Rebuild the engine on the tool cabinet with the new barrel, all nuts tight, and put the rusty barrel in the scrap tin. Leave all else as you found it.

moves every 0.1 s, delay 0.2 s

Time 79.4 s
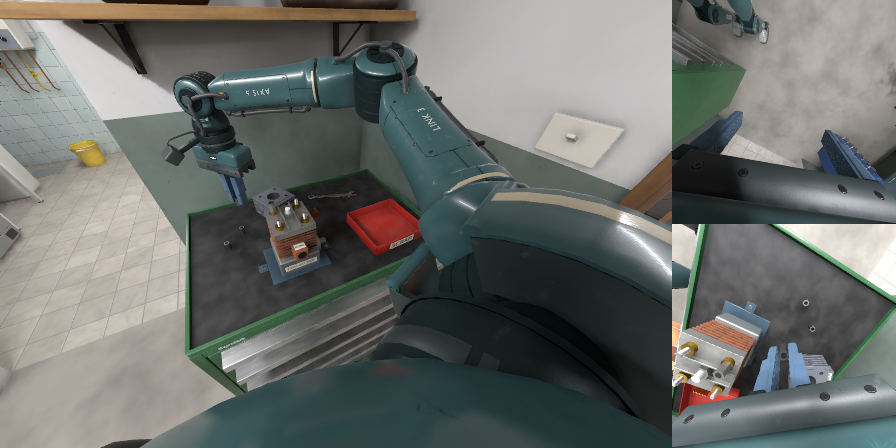C542 R441577354500600500412500548014e516515342 L368549207501600499430500428110e404503141 E454542

R495548503500548501500
R499550501500548500500
R500543500500535500500
R500533500500519500500
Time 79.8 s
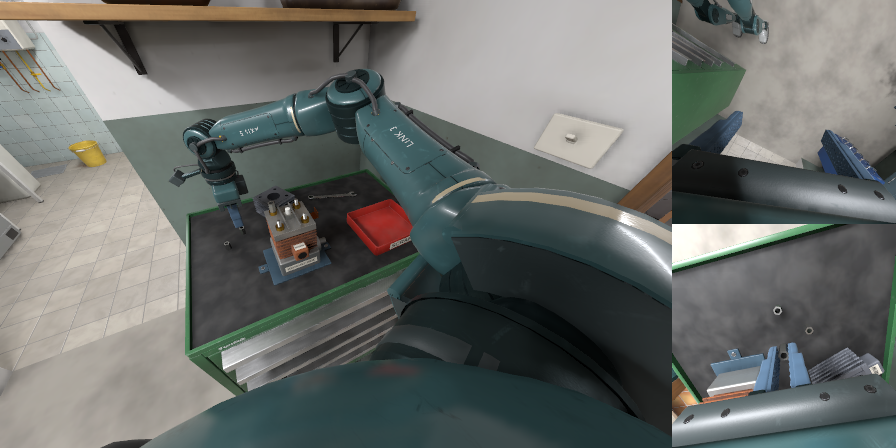C542 R435597356499600500464500593014e507522341 L368549207501600499430500428110e404503142 E454542

R500521500500508500500
R501513500
hold
hold
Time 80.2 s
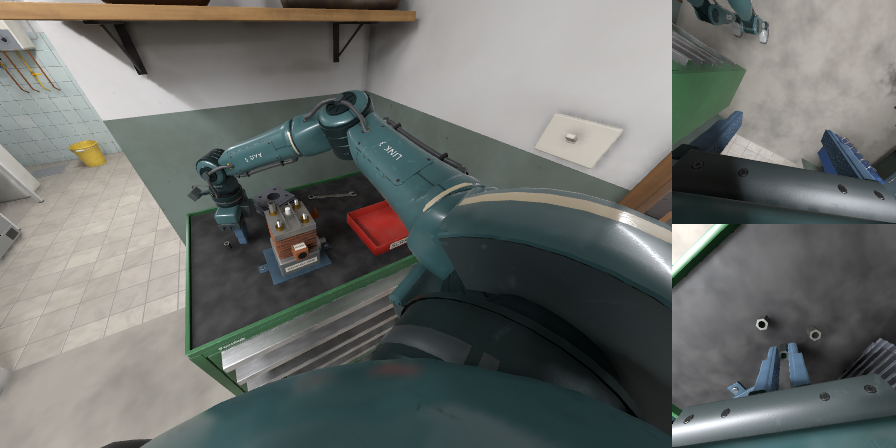C542 R435610356499600500490500599014e504529341 L368549207501600500430500428110e404503142 E454542

R500500500
hold
R500500500500500500510
R500500500500500500508
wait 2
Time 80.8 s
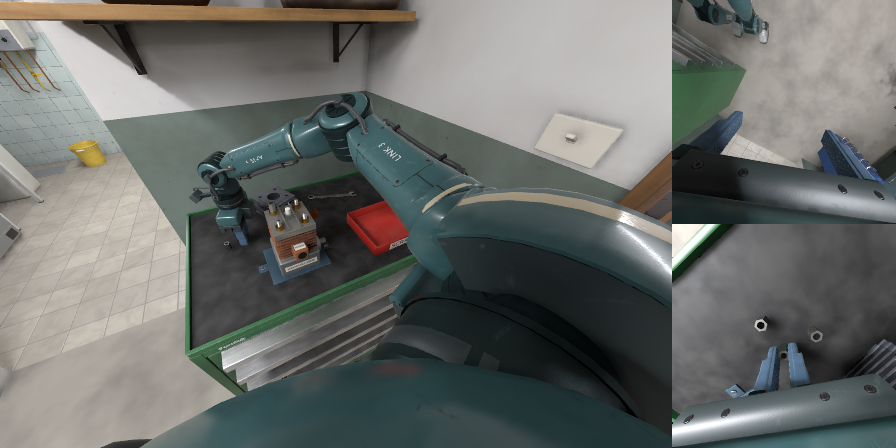C542 R435611356499600500489500599017e504530341 L368549207501600500430500428110e404503142 E454542

hold
hold
R500487500500501500500e501490499
R500474500500505500500
R500465500500518500500
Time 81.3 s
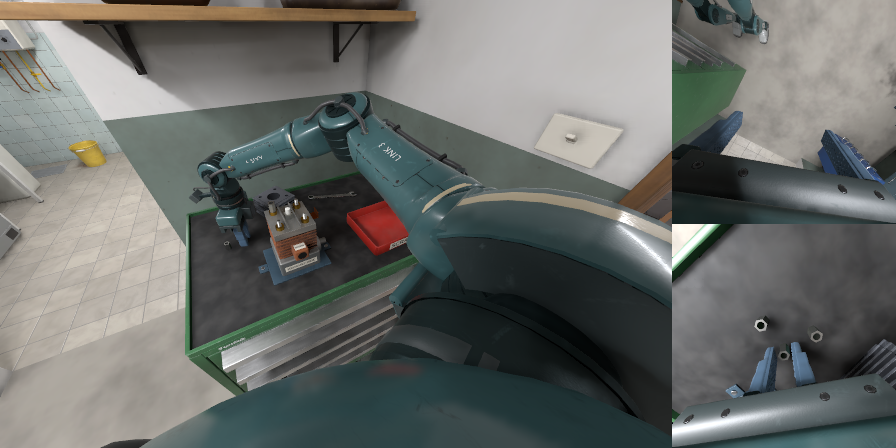C542 R436610356499600500490500599022e504530341 L368549207501600499430500428110e404503142 E454542

R501462499500533500500
R502462499500545500500
R505463498500552500500
R511464496500556500500e513472496
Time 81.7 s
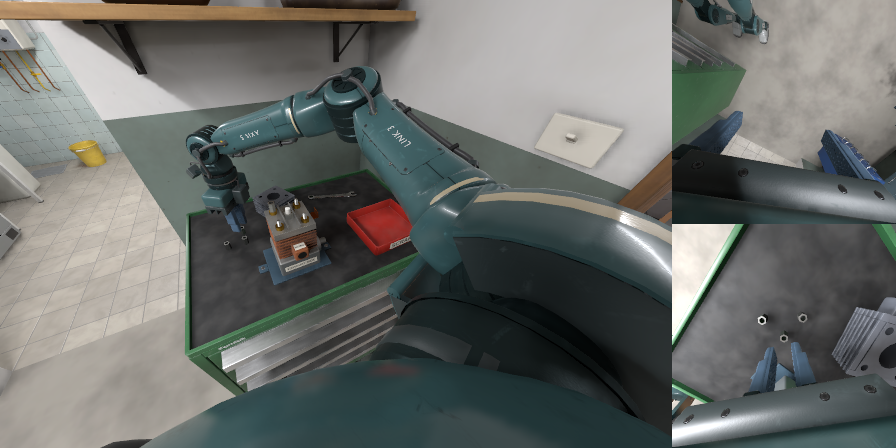C542 R436595356499600500524500597022e506522341 L368549207501600499430500428110e404503142 E454542

R517464494500556500500e520474498
R521464492500556500500e525478499
R524464492500556500500
R524467492499557500500e527484499
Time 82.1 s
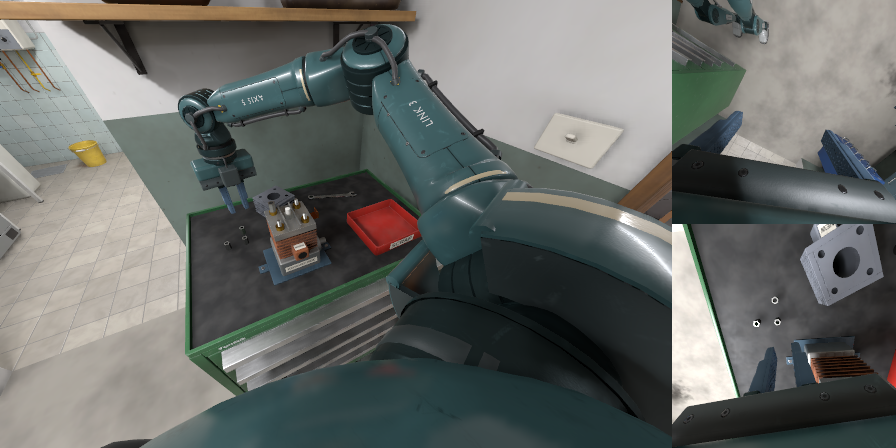C542 R441579354498600501587501549022e513511340 L368549207501600500430500428110e404503142 E454542

R524472491499557500500e526488499
R524482491499556499500e524489498
R524491492499556499500e524495500
R523497492500556500500e523498501
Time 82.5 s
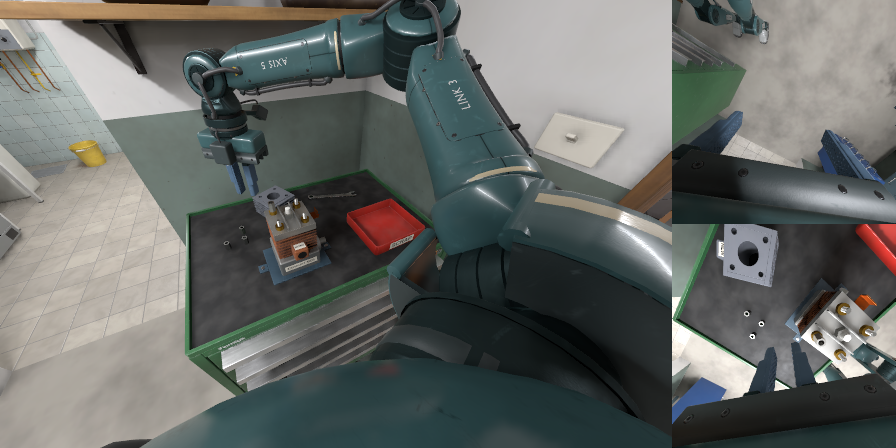C542 R452566350498600501594502467022e525503339 L368549207501600500430500428110e404503142 E454542

R521501492500552500500e521496499
R516509494500539500500e514498499
R510517496499525500500e508501500
R505520499499512500500e502504502
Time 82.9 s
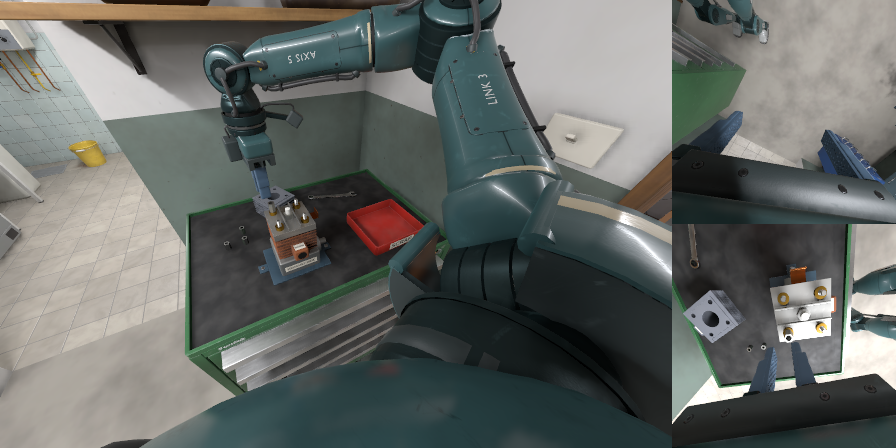C542 R461565347498600501544501410022e535501339 L368549207501600499430500428110e404503142 E454542

R501519500500504500500
R500512500
R500504500500500500478
hold
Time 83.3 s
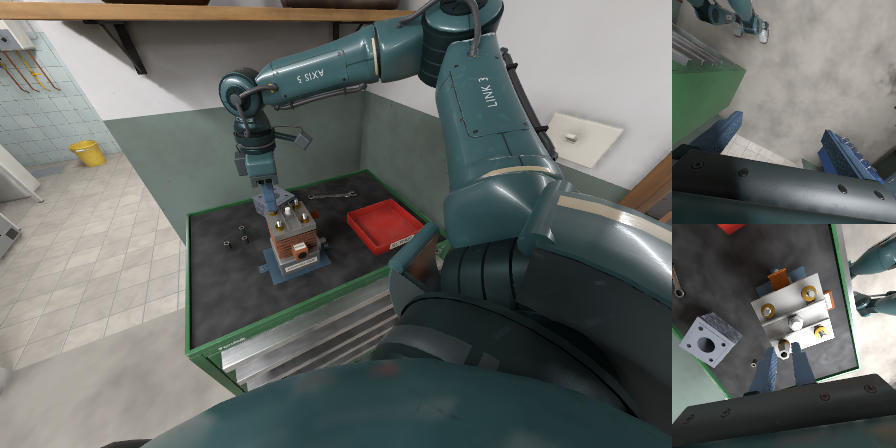C542 R463573346498600500529501404022e537502339 L368549207501600499430500428110e404503141 E454542

R500500500
hold
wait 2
R500500500500475500500
R500500499500451499500e503517508
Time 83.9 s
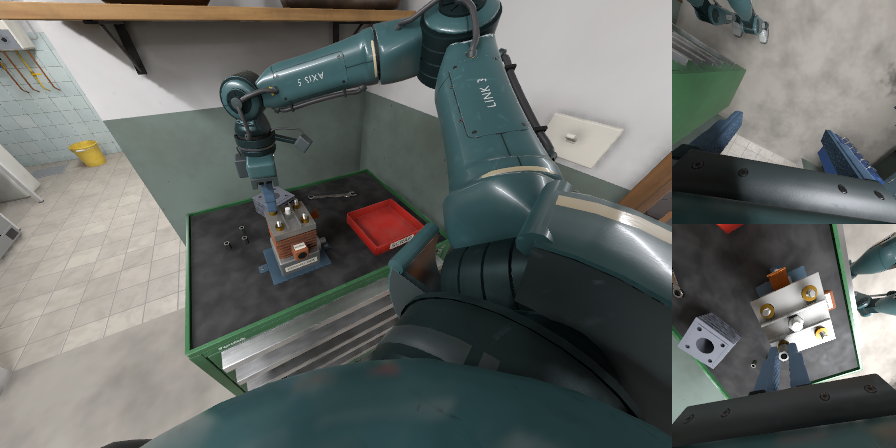C542 R463573346498600500529501404013e536502339 L368549207501600500430500428110e404503142 E454542

R500500499500441499500
R500500499500441500500
R500500499500441500500
R500500499500441500500
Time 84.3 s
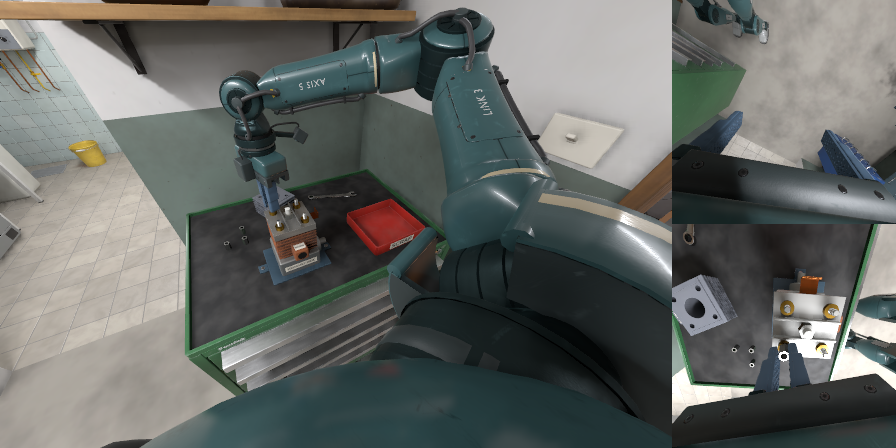C542 R463573346499600500576501435013e537508342 L368549207501600499430500428110e404503141 E454542

R500500499500440500500e500505502
R500500499500440500500
R500500499500440500500
R500500499501441500500
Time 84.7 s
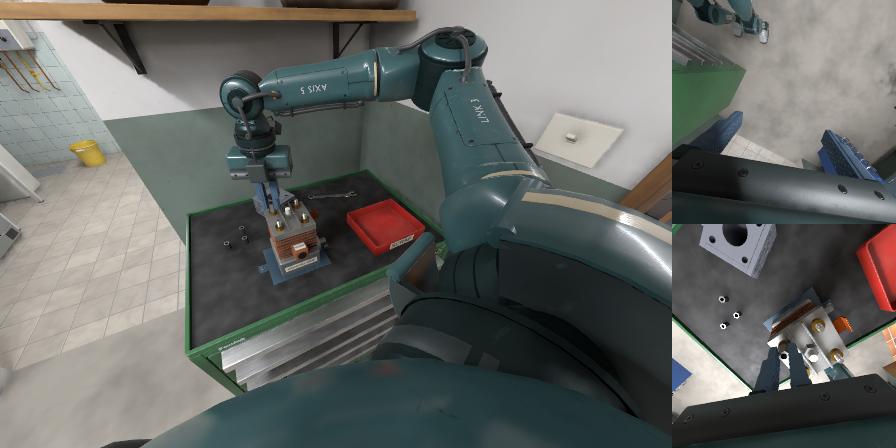C542 R463573346499600500598501518013e538511343 L368549207501600499430500428110e404503141 E454542

R500500499501441500500e500504501
R500500499500440500500
R500500499500440500500
R500500499500441500500
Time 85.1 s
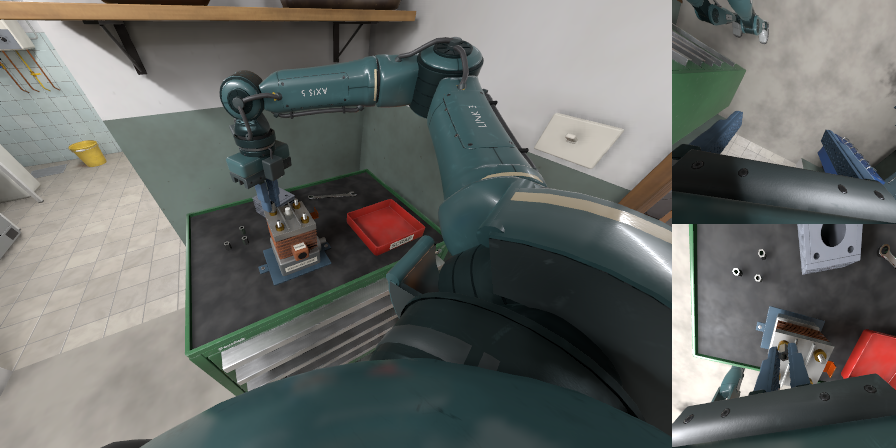C542 R463573346499600500549500587013e538514344 L368549207501600499430500428110e404503141 E454542

R500500499500441500500e500503501
R500500499501441500500
R500500499501440500500
R500500499500440500500
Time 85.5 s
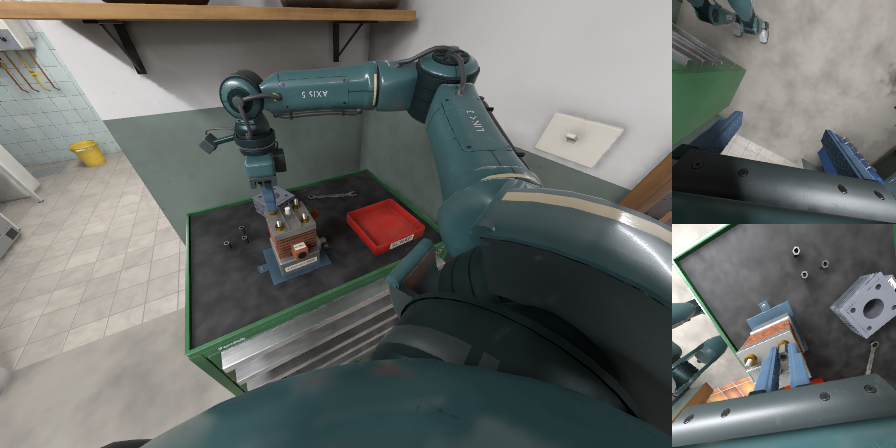C542 R463573346499600500464500593013e538516345 L368549207501600499430500428110e404503141 E454542

R500500499500441500500e500504501
R500500499500441500500
R500500499500440500500
R499500499500440500500e500501500
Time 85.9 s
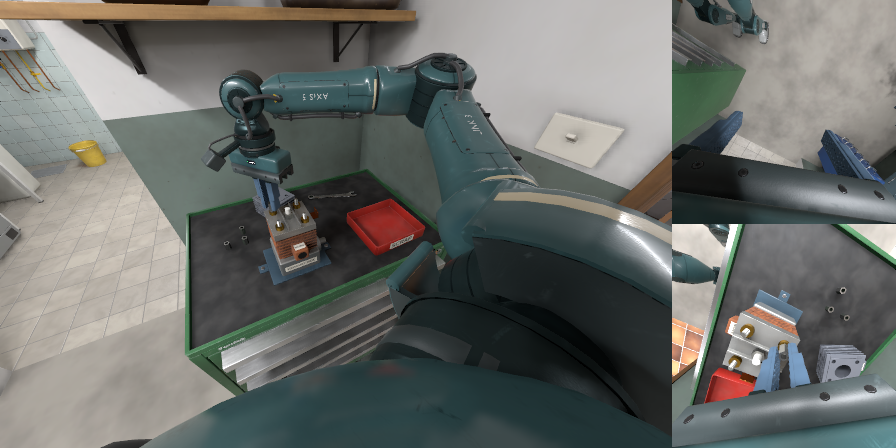C542 R463573346499600500405499531013e538519345 L368549207501600499430500428110e404503141 E454542

R499500499500441500500
R499500499500441500500
R499500499500440500500
R499500499500444500500e500503501
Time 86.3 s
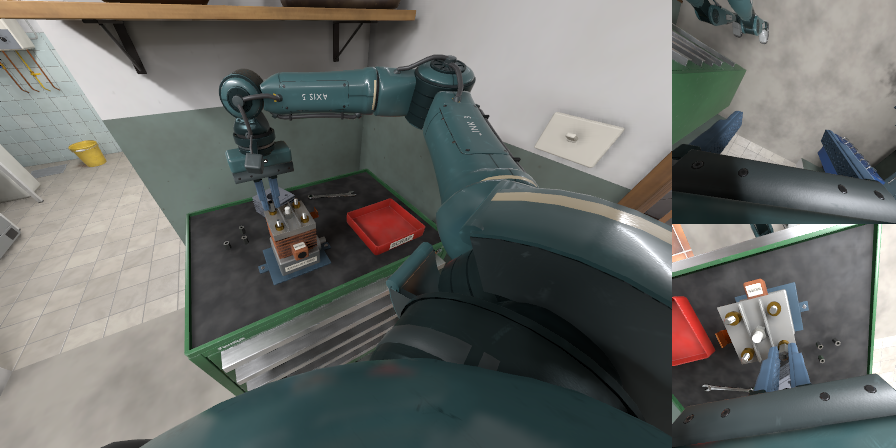C542 R463573346499600500415499447013e538519346 L368549207501600500430500428110e404503142 E454542

R499500499500465500500
R499500499500487500500
hold
hold
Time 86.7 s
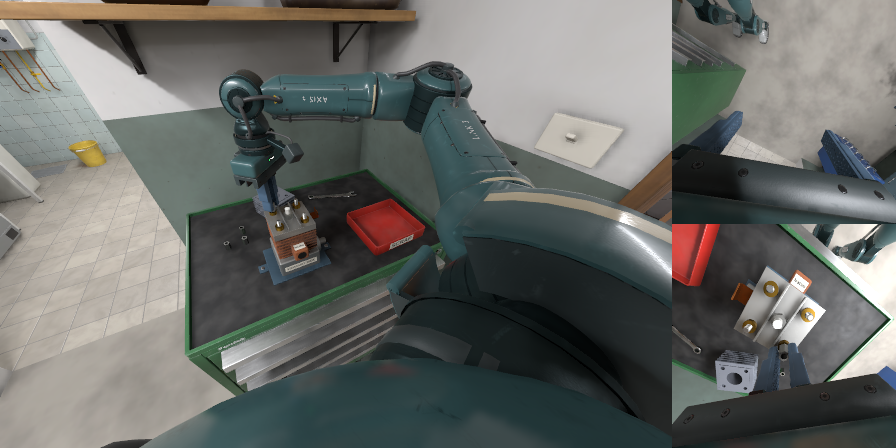C542 R463573346499600500473500404013e538521346 L368549207501600499430500428110e404503141 E454542

R499500499500525500510
R499500499500550500507
R500500500500560500500e500495499
R500500500500561500500
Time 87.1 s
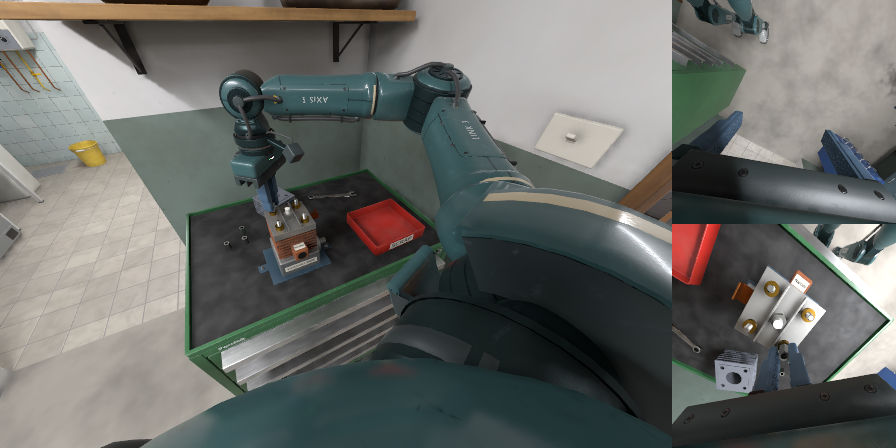C542 R463573346499600500463500407018e538521346 L368549207501600499430500428110e404503141 E454542

R500499500500560500500
R500500500500560500500e500493498
R500500501500560500500
R500500500500560500500
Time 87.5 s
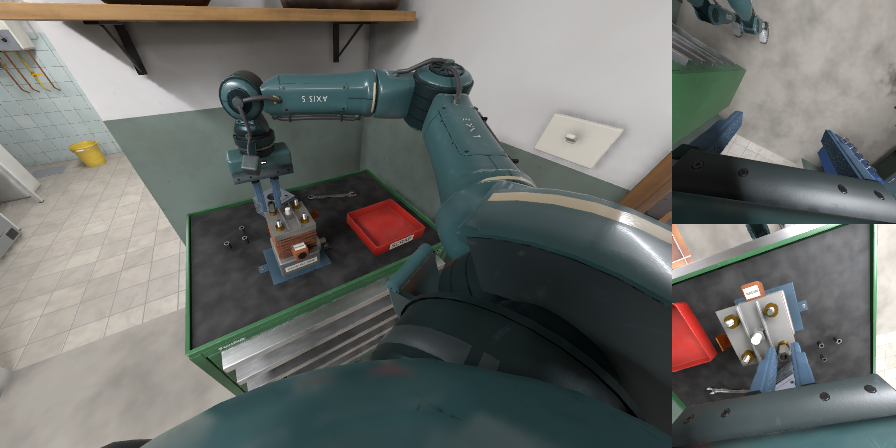C542 R463573346499600500404499471020e538520346 L368549207501600499430500428110e404503142 E454542

R500500500500561500500
R500500500500561500500e501493498
R500500500500560500500
R500499500500560500500
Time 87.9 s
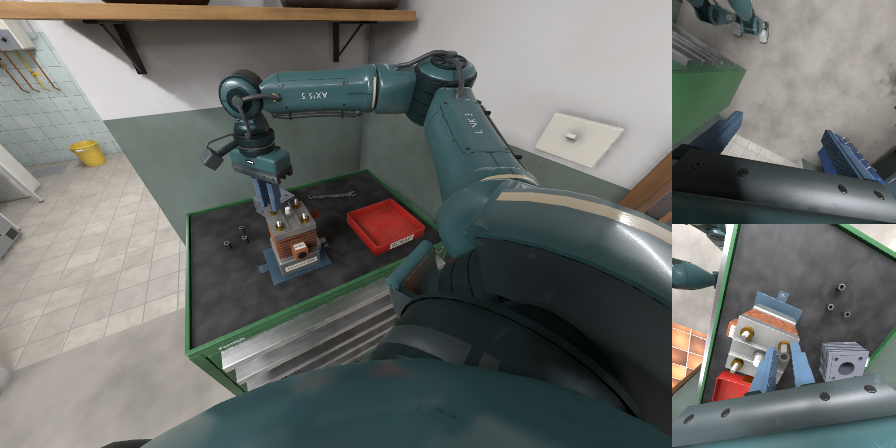C542 R463573346499600500418499557020e538518345 L368549207501600500430500428110e404503142 E454542

R500500500500560500500
R500500500500560500500
R500500500500560500500e500493498
R500500500500561500500
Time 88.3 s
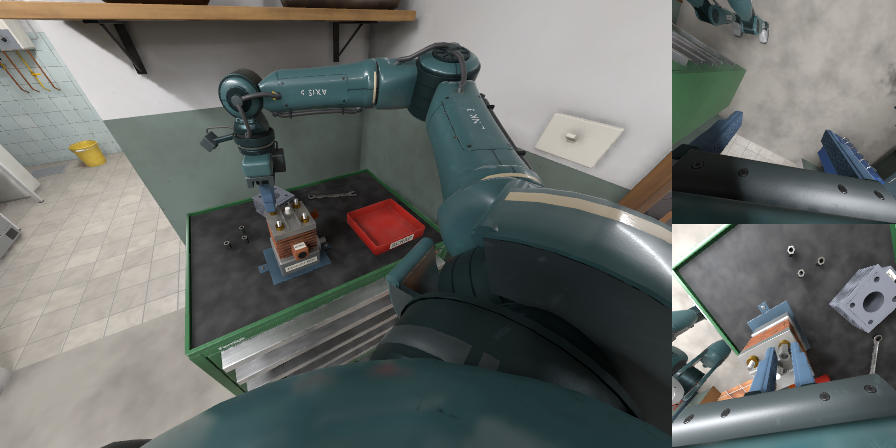C542 R463573346499600500492500600020e538515345 L368549207501600500430500428110e404503142 E454542

R500500500500561500500
R500500500500560500500e500492497
R500500500500560500500
R500500500500560500500
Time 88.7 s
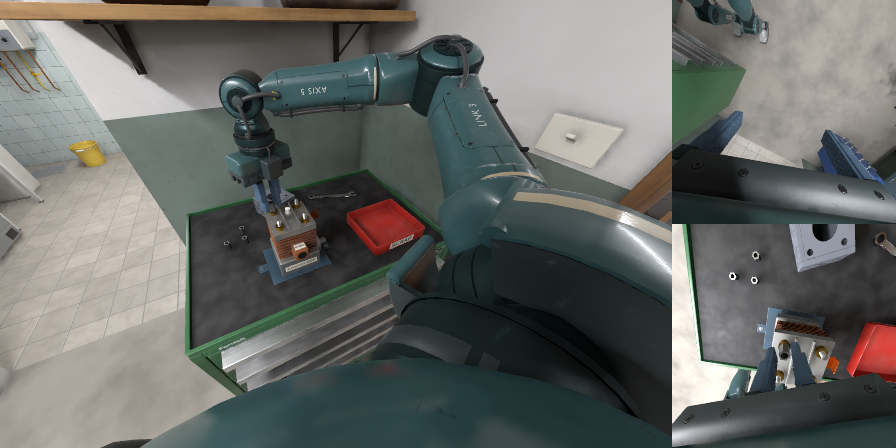C542 R463573346499600500573501568020e538513344 L368549207501600499430500428110e404503142 E454542

R500500500500560500500
R500500500500552500489e499492497
R500500500500511500500
R500500500500466500500
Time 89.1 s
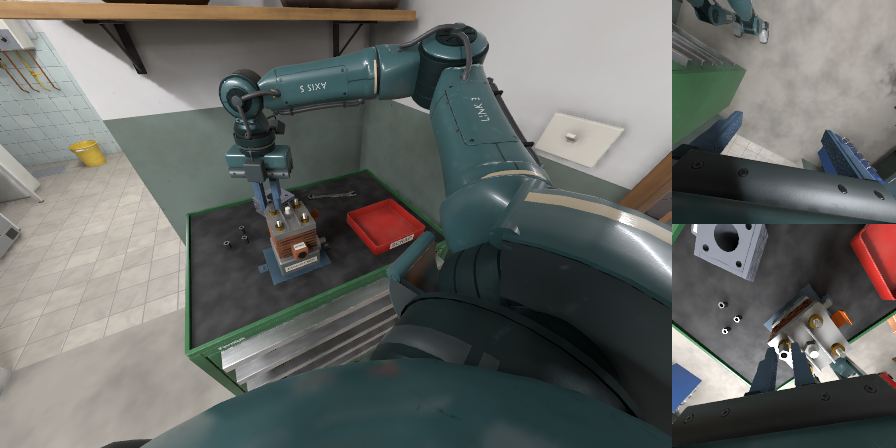C542 R463573346499600500599501486020e538510343 L368549207501600500430500428110e404503142 E454542

R500500500500444500500
R500500501500440500500e501505502
R500500501500440500496
R499500501501440500500
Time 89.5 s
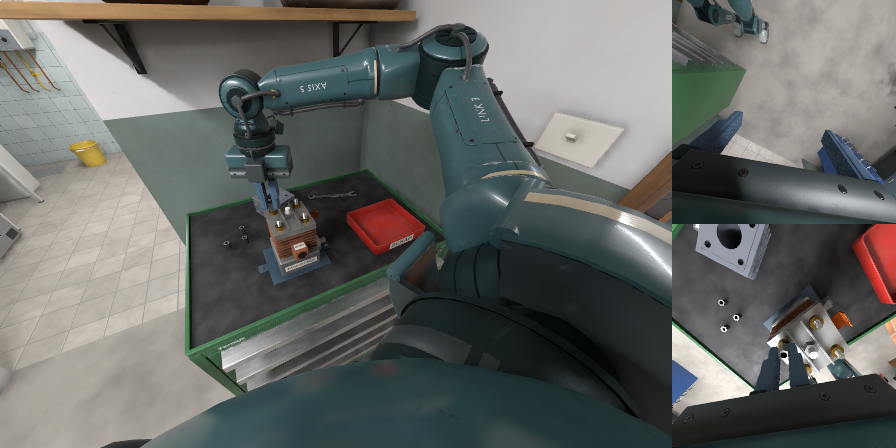C542 R463573346499600500599501512012e538511343 L368549207501600500430500428110e404503142 E454542

R499500500501440500500
R499500500500439500500e500506502
R499500500500439500500
R499500500500439500500
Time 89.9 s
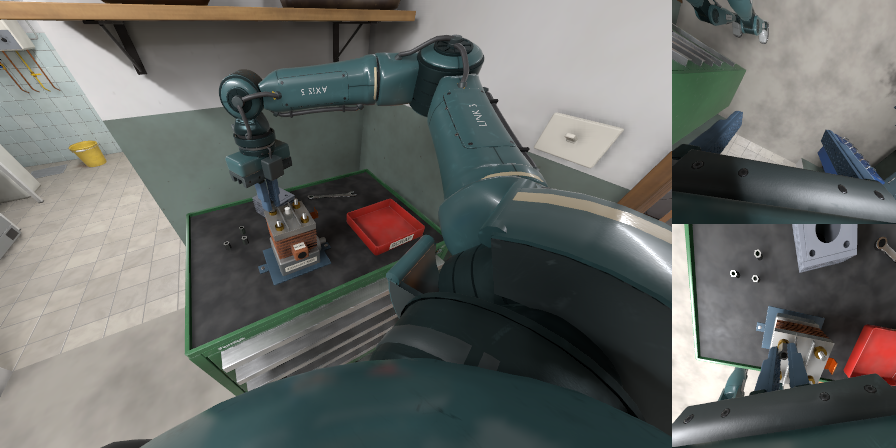C542 R463573346499600500553500585012e538514344 L368549207501600499430500428110e404503142 E454542

R498500499500440500500e500503501
R498499499500440500500
R498499499500440500500
R499499499500440500500
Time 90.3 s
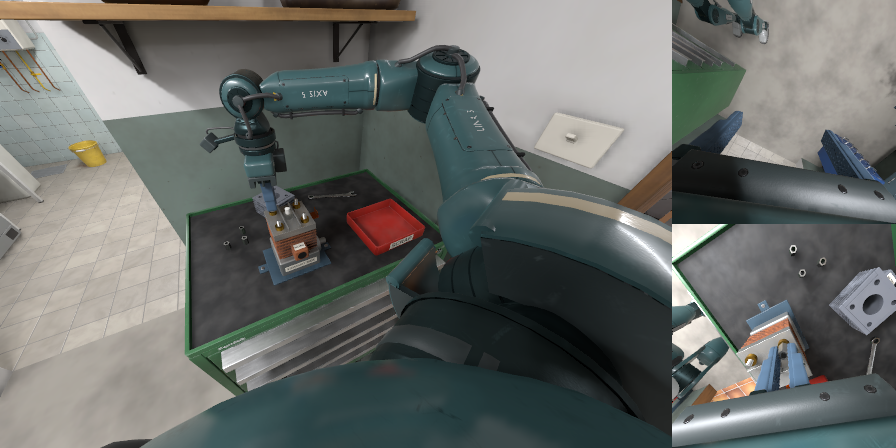C542 R463573346499600500467499594012e538516345 L368549207501600499430500428110e404503141 E454542

R499499498500439500500e500503501
R499499498500439500500
R499499498500440500500
R499499498500440500500e500502500
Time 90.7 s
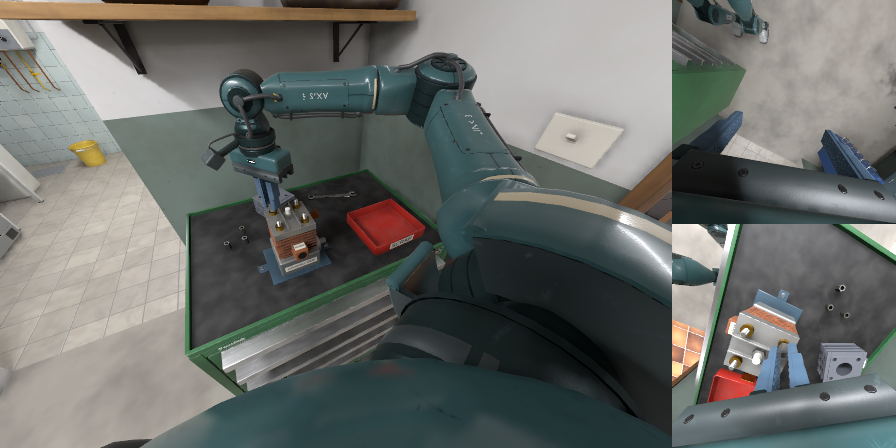C542 R463573346499600500406499533012e538519345 L368549207501600499430500428110e404503141 E454542

R499499498500439500500
R500499498500440500500
R500499498500439500500
R500499498500444500500e500503501
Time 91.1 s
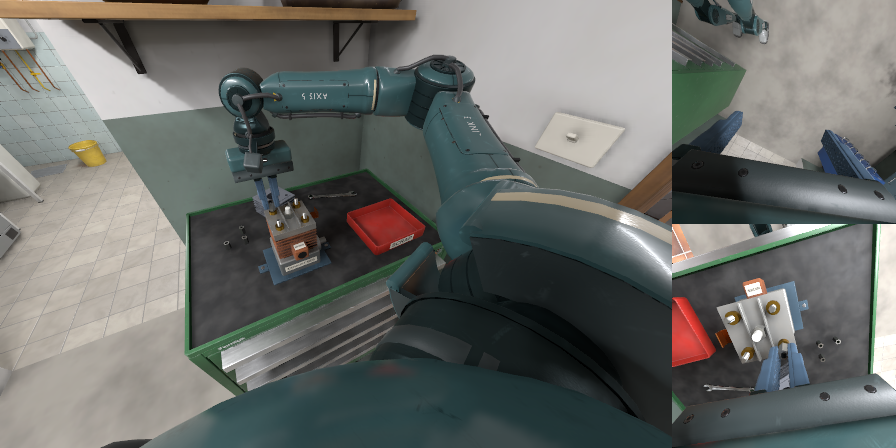C542 R463573346499600500415499447012e538520346 L368549207501600499430500428110e404503141 E454542

R500499498500464500500
hold
hold
R501500499500500500500
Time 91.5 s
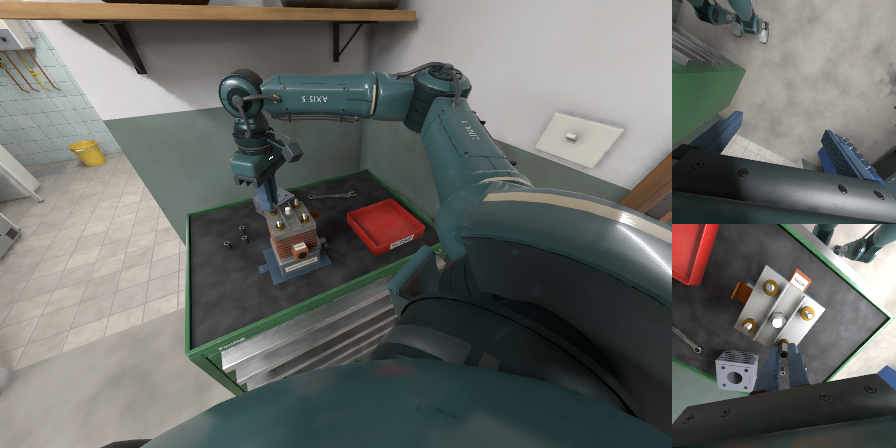C542 R463573346499600500473500404012e538522346 L368549207501600499430500428110e404503141 E454542

hold
R501500499500504500510
R501500499500525500508
R500500499500548500500e500495499
R500500500500558500500
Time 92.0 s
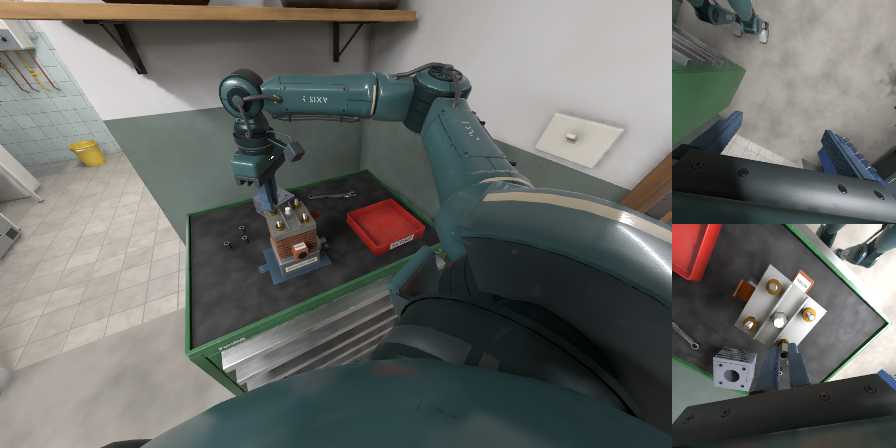C542 R463573346499600500474500404018e538522346 L368549207501600499430500428110e404503141 E454542

R500499500500560500500
R500500500500561500500e500496499
R500500500500561500500
R500500500500560501500e500493498
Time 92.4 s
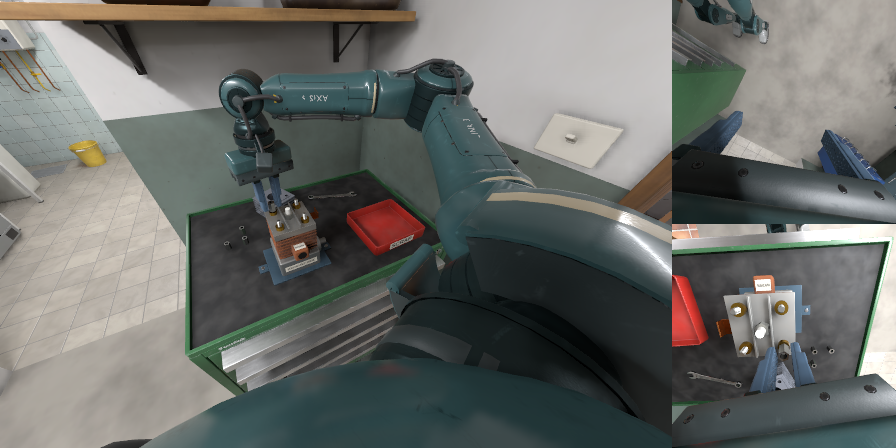C542 R463573346499600500413499450020e538520346 L368549207501600499430500428110e404503142 E454542

R500500500500560501500
R500500500500560500500
R500500500499560500500
R500500500500560500500e500493498
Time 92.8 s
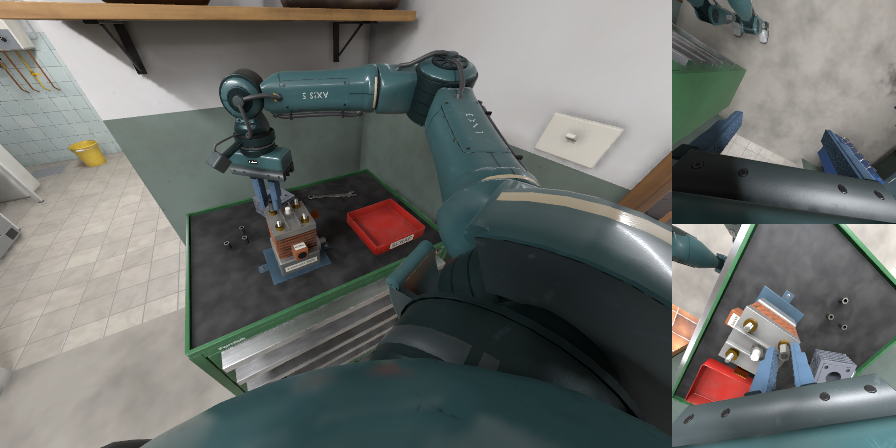C542 R463573346499600501407498537020e538518345 L368549207501600500430500428110e404503142 E454542

R500500500500561500500
R500499500500560500500
R500500500500560500500
R500500500500560500500e500493498
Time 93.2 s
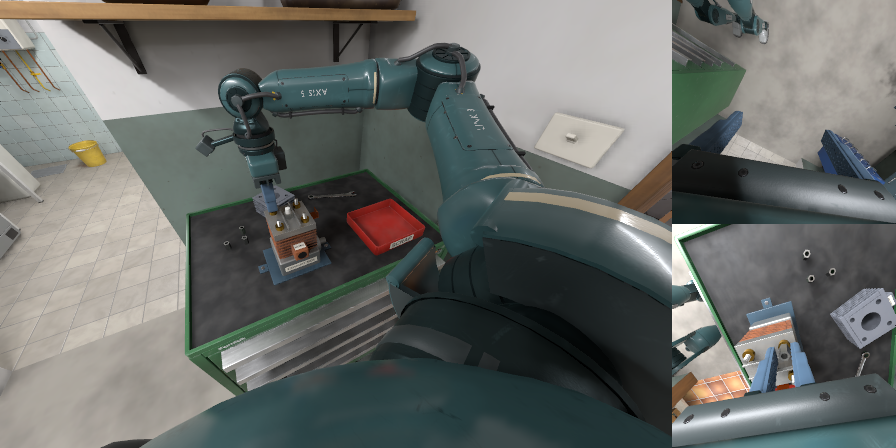C542 R463573346499600500471499596020e538515345 L368549207501600500430500428110e404503142 E454542

R500500500500560501500
R500500500500560500500
R500500500500560500500e499492497
R500500500500560500500
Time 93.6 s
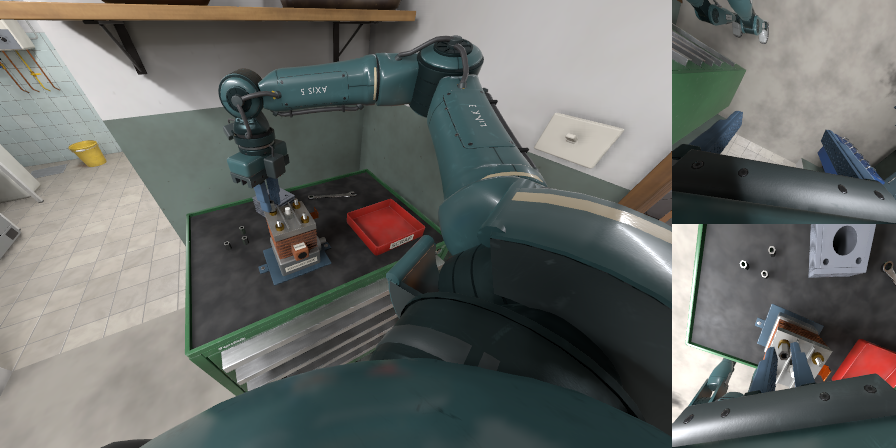C542 R463573346499600500556500583020e538513344 L368549207501600499430500428110e404503142 E454542

R500500500500561500500
R500500500500561500500
R500500500500552500489
R500500500500510500500e500497499
